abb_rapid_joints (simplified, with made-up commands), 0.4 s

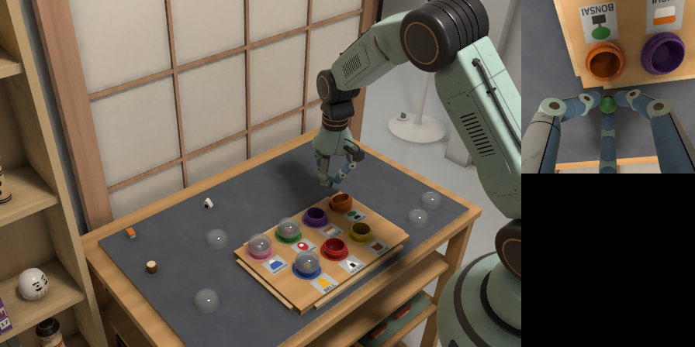R joints 95 34 102 15 46 -69, -73 -509 88, -1 0 -100, 79 -61 0, 20, tips 0 -18 147, 15 9 147, -15 9 147. Torso joints 160. Base. Camera 727 209 861, -51 -63 -58, -78 63 0
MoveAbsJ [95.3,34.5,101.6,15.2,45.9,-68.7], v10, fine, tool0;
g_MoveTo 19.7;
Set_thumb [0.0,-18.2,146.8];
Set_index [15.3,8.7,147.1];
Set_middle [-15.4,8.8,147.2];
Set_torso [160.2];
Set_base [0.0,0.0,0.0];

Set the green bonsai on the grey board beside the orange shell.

MoveAbsJ [94.7,42.5,89.9,14.7,49.3,-51.1], v150, fine, tool0;
g_MoveTo 4.6;
Set_thumb [0.0,-16.1,145.9];
Set_index [11.4,6.4,146.1];
Set_middle [-11.8,7.1,145.6];
